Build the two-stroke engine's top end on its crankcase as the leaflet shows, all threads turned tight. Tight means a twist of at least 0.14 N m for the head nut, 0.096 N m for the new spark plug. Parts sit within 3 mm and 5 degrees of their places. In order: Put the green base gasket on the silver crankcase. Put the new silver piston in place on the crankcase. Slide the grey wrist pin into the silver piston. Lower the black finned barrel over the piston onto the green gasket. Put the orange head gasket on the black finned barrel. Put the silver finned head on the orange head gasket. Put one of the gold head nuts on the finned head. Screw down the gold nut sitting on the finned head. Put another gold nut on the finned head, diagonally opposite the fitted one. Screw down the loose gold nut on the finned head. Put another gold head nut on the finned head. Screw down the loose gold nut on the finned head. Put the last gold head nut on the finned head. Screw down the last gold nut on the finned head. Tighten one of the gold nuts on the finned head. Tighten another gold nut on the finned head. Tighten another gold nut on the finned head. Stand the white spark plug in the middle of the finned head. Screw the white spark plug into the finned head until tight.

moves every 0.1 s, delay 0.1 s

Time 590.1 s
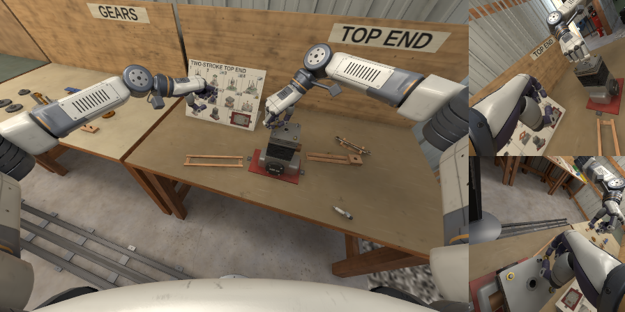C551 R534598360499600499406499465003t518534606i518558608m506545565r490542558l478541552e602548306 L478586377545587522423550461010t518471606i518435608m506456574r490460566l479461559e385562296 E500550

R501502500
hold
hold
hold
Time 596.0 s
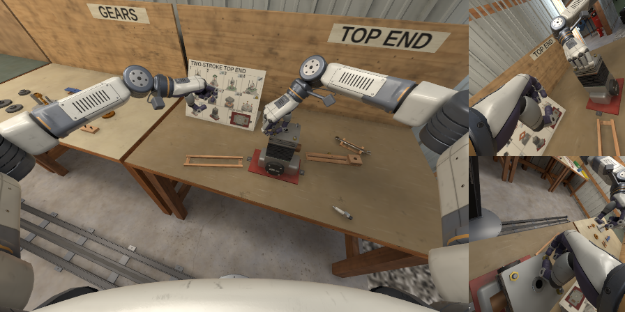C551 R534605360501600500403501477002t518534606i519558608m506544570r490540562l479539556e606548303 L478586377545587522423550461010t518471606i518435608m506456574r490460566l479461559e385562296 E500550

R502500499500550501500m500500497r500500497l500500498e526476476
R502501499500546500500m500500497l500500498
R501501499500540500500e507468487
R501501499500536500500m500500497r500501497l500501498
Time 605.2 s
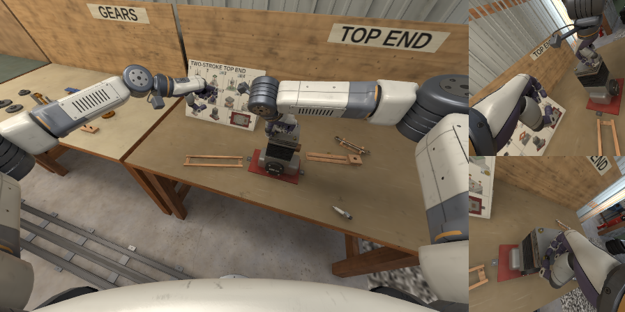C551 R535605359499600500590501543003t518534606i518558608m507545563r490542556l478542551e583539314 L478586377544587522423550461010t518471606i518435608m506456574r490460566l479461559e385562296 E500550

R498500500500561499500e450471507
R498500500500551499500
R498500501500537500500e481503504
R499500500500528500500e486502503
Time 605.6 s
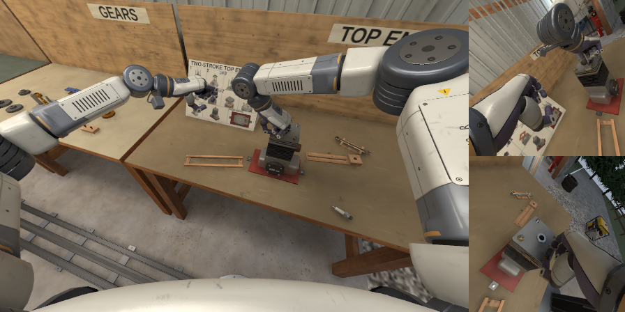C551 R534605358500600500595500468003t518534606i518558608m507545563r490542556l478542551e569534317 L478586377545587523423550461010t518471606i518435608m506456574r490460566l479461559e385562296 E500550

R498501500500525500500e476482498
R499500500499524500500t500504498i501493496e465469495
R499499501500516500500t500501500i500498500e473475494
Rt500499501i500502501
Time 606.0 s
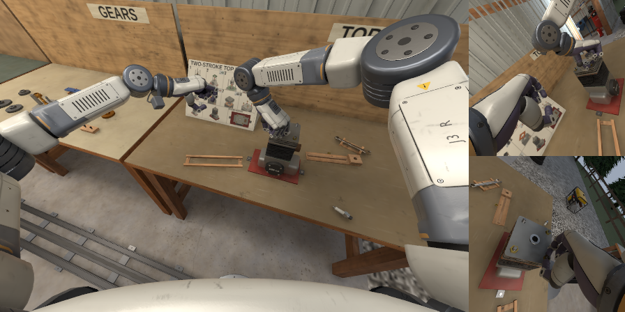C551 R534605358500600500578500438002t518534606i518557608m507545563r490542556l478542551e558525315 L478586377545587522423550461010t518471606i518435608m506456574r490460566l479461559e385562296 E500550

R500499501t500496502i499504500
Rt500494501i499505499
R500500500500500500500t500493500i499507499m500499505r500499502l501498502
R499500500t500498499i500505500m500498507r500498506l501497503
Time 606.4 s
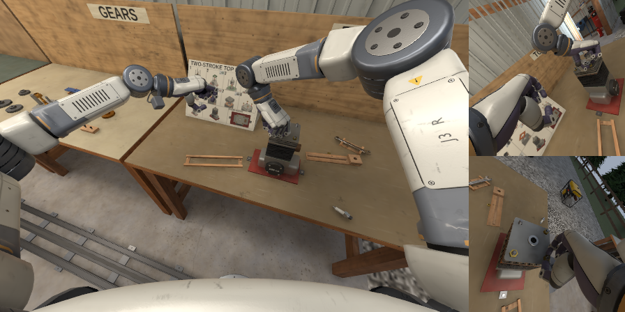C551 R534605359500600500577500436009t518529607i518562608m507545563r490542556l478542551e558525315 L478586377545587522423550461010t518471606i518435608m506456574r490460566l479461559e385561296 E500550

Ri500502500m500498507r500500505l500498505
R500500500500496500500m500500506r500499503
R501499500500477500500m500500505r500500502l500500503e510496498
R502497499500455500500r500500502l501499502e523493496
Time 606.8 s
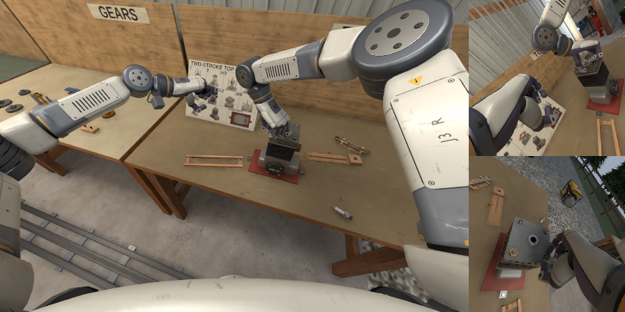C551 R534605359500600500578500437011t518528606i518565608m507543571r490541562l478539556e558525315 L478586377545587522423550461010t518471606i518435608m506456574r490460566l479461559e385561296 E500550

R502497499500443500500r500500502l501500502e533495495
R502498500500440500500r500500502
R502500501500441500500r500500502l500500501
R501500501500440500500r500500502l500500501
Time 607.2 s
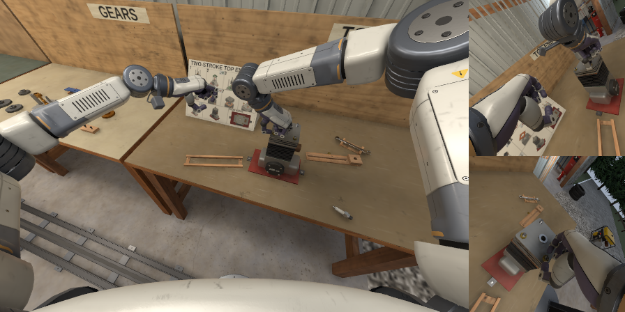C551 R534604359500600500600500504011t518529606i518565608m507543574r490541564l479539558e569522313 L478586377545587522423550461010t518471606i518435608m506456574r490460566l479461559e385562296 E500550

R501501501500440500500l500500501e545494484
R501500501500440500500
R501500501500440500500
R501500501500442501500e557518477
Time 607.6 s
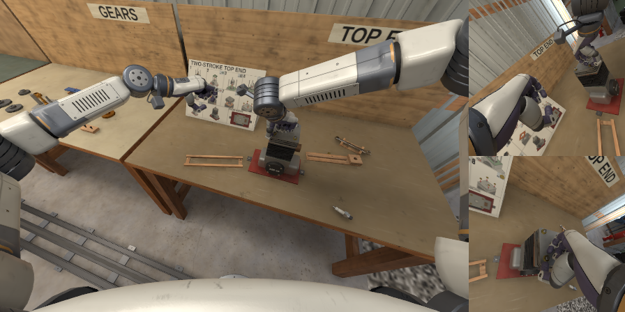C551 R535604359500600499554500584011t518529606i518565608m507543574r490541566l479539559e591519305 L478586377545587522423550461010t518471606i518435608m506456574r490460566l479461559e385562296 E500550

R501501501500443501500
R501501502500446501500
R500500502501453501500
R500500502500460501500e518505487
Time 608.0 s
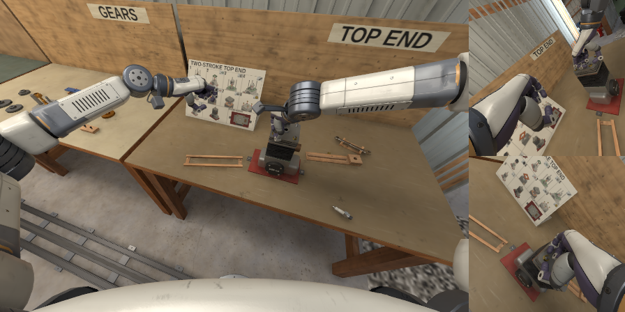C551 R534604359501600499487501599011t518529606i518565608m507543574r490541566l479539559e606525298 L478586377545587522423550461010t518471606i518435608m506456574r490460566l479461559e385561296 E500550

R500501502500466501500
R500500502500468501500
R500501501500467500500e512528499
R500500501501467500500e513543501
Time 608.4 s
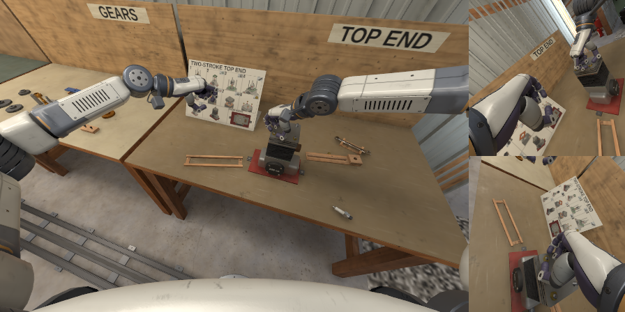C551 R534604360500600500434500575011t518529606i518565608m507543574r490541566l479539559e613532294 L478586377545587523423550461010t518471606i518435608m506456574r490460566l479461559e385562296 E500550

R500501501500466500500e508547504
R500501501500462500500e499549509
R499501500500456500500e489551514 Le500499500
R499502500500450500500
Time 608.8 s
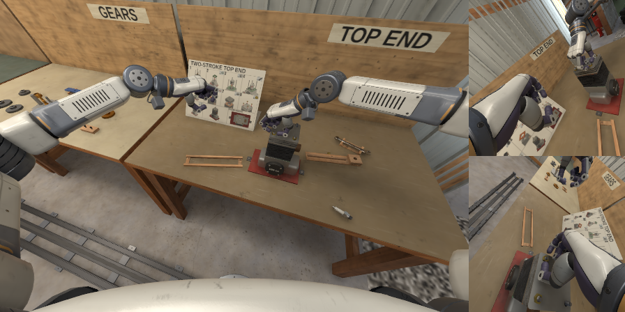C551 R534605360500600500406501534011t518529606i518565608m507543574r490541566l479539559e613552297 L478587377544587523423550461010t518471606i518435608m506456574r490460566l479461559e385562296 E500550

R498503500500445500500
R497501501501448501500t500505500i500495500
R498501500500467500500
Ri501495500
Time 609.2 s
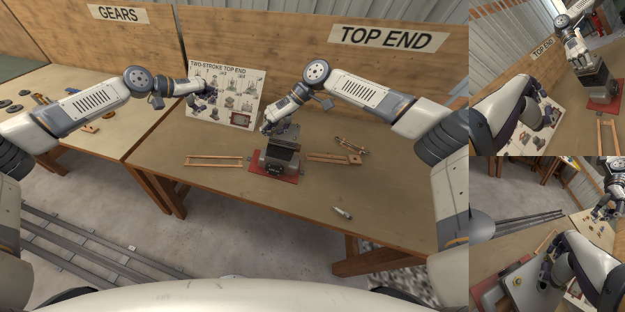C551 R534606360500600500404500471010t518529606i518564608m507543574r490541566l479539559e603558305 L478587377545587522423550461010t518471606i518435608m506456574r490460566l479461559e385562296 E500550

Rt500499500i501495500
Rt500497500i501495500
Ri500495500
R500500500500500500500t500501499i500498498
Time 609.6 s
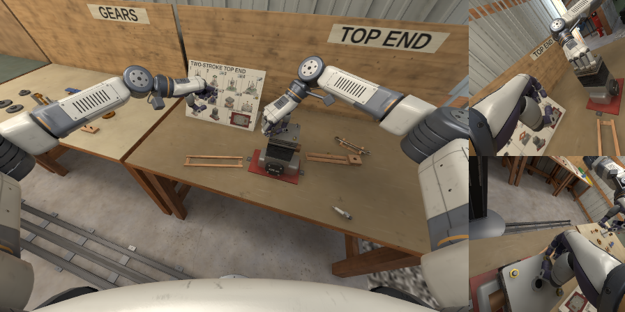C551 R534605360500600500408500461005t518531607i519558609m507543574r490541566l479539559e600558307 L478586377545587523423550461010t518471606i518435608m506456574r490460566l479461559e385562296 E500550

Rt501506498i501496497m500500498r500500498l500501498
Rt501509497i502494496m500500497r500500497l501500497
Ri501494496m500500497l501501497
R500500500t500507497i501492496m500500497r500500497l501501498
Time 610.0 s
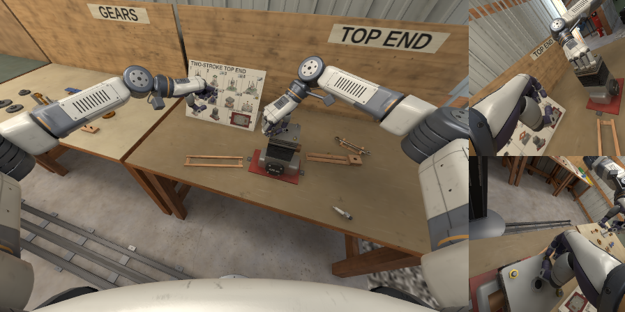C551 R534605360500600500408500461002t518533606i519557608m507543572r490541564l479539557e601558307 L478586377545587522423550461010t518471606i518435608m506456574r490460566l479461559e385562296 E500550

Rm500500497r500500497l501500498
Rm500500497l500500498
Rm500500497r500500497l500500498
hold
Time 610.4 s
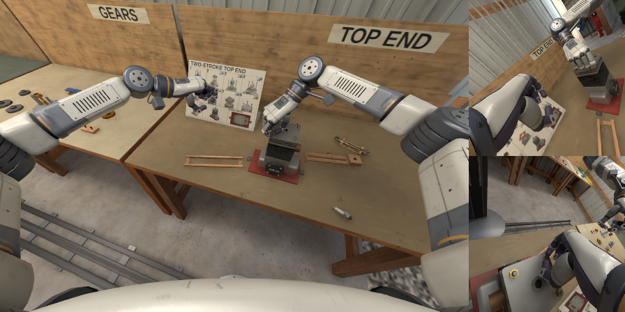C551 R534605360500600500408500461002t518534606i519557608m507543568r490541560l479540554e601558307 L478586377545587522423550461010t518471606i518435608m506456574r490460566l479461559e385562296 E500550

R500500500500501500500m500500497r500501497l500501498
R500501501500517500500
R501501501501539500500e530495480
R502501500501551500500m500501498r499501498l500501498
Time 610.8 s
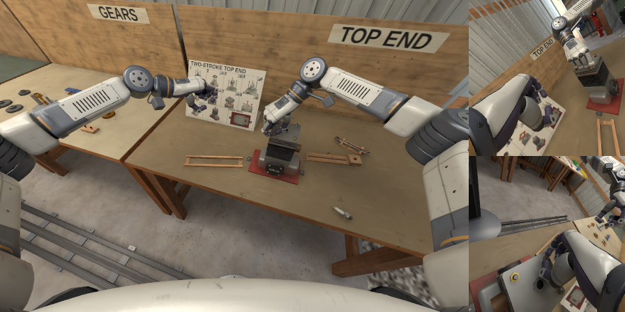C551 R534605360501600500401501485002t518534606i519557608m507543565r490541558l479541552e606557303 L478586377545587522423550461010t518471606i518435608m506456574r490460566l479461559e385562296 E500550

R502500500500552500500e532482475
R501500500500549501500
R501500500500544501500
R501500499500541500500
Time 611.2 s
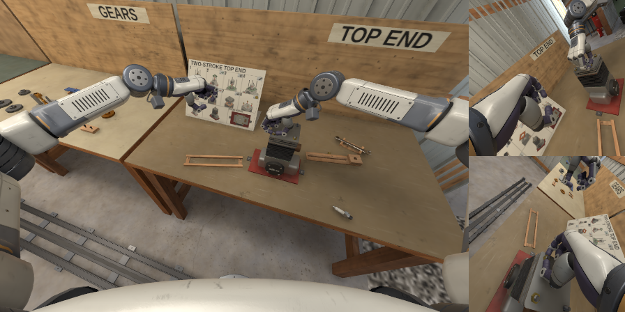C551 R534605360500600500411500545001t517534606i519557608m507544563r490542556l478542551e615552296 L478586377545587522423550461010t518471606i518435608m506456574r490460566l479461559e385561296 E500550

R501500499500540500500e503491496
R501500499500542500500e499500501
R501500499500544500500
R500501498500548500500
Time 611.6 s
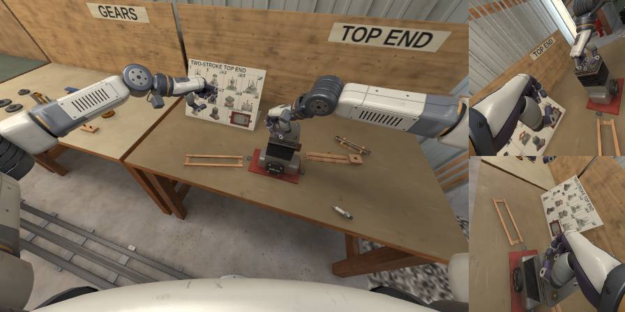C551 R535605360500600499450500586001t517535605i519557608m507544563r490542556l478542551e617549293 L478586377545587522423550461010t518471606i518435608m506456574r490460566l479461559e385562296 E500550

R500501498500553499500e476497522
R500501498500557499500
R500500498500559499500
R500500498500561499500e452500532
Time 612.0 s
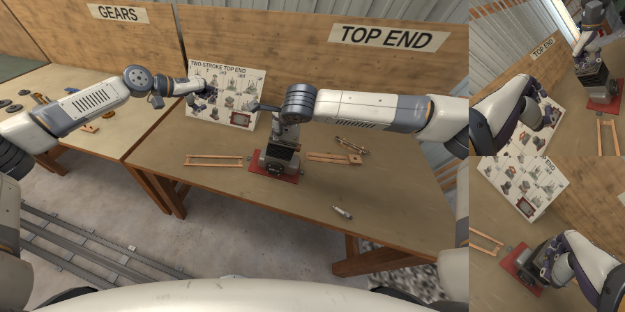C551 R535605359499600500522500598001t517535605i519557608m507544563r490542556l478542551e609548301 L478586377545587522423550461010t518471606i518435608m506456574r490460566l479461559e385561296 E500550

R499501498499561499500e448494530
R499501498499560498500e446477525
R499501498498560498500t502505498m500501499r500501500e445464519
R499500498499560499500e444459513
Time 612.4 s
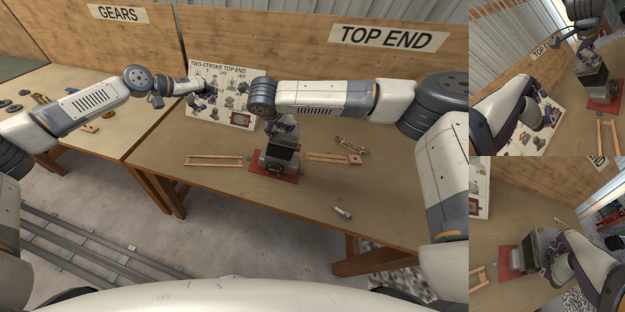C551 R535605359499600501587501548001t517535605i519557608m507544563r490542556l478542551e590545312 L478586377545587522423550461010t518471606i518435608m506456574r490460566l479461559e385561296 E500550

R498500499499561499500e446466508
R498500499500554500500e460485506
R498499500500541500500
R499500500500530500500
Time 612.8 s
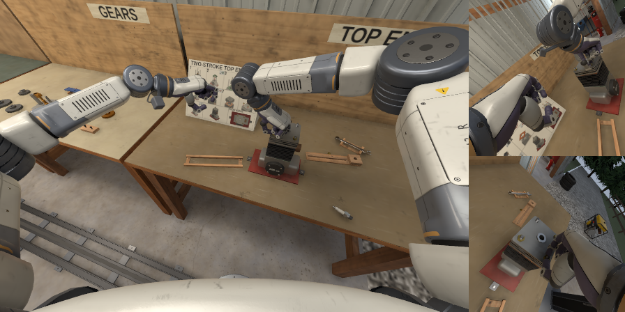C551 R534605359500600501596500471002t517535606i519557608m507545562r490543556l478542551e570532316 L478586377545587522423550461010t518471606i518435608m506456574r490460566l479461559e385561296 E500550

R499500499499526500500e482491500
R499500499499525500500t501504498e467470495
R499499500500518500500t501502499i501497498e469471494
Rt500500499i500501501
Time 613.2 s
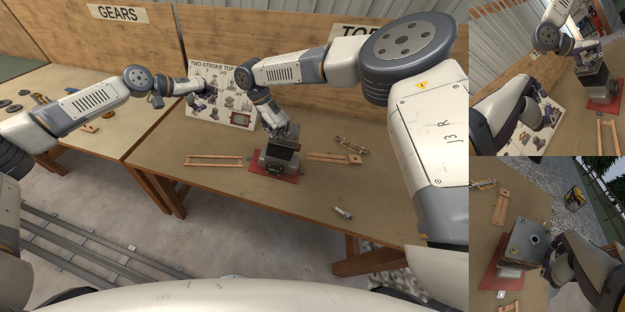C551 R534605358501600500578499437002t517534606i519557608m507545562r490543556l478542551e559526315 L478586377545587522423550461010t518471606i518435608m506456574r490460566l479461559e385561296 E500550

R500499500500502501500t500497500i500503500
R500500501t500495500i499504499
Rt500493502i499507499m500499504r500498502l500499501
Rt500497501m500498507r500499504l500498505
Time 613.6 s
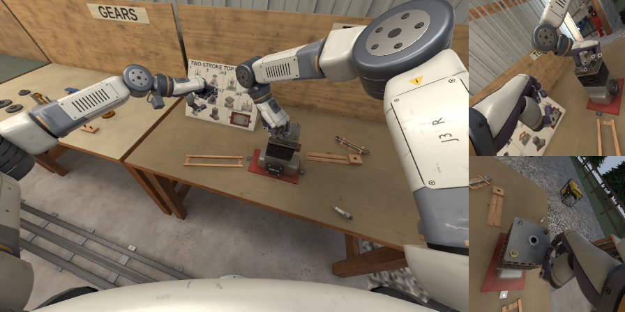C551 R534605359500600500577500436009t517529606i518562608m507545563r490542556l478542551e558525315 L478586377545587522423550461010t518471606i518435608m506456574r490460566l479461559e385561296 E500550

Ri499503500m500499508r500497505l500499504
R500500500500499500500m500499507r500499506l500500504
R502499499500483500500m500500505l501499504e507497499
R502498499500460500500r500501503e519494497
